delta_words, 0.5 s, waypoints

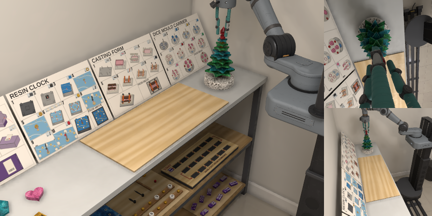R 318 781 2026, 0 100 0, 99 0 -15, 39. Base. Camera 1075, 0 52 85, 100 -1 0

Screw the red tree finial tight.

R right 0 ccw 62 B500500500
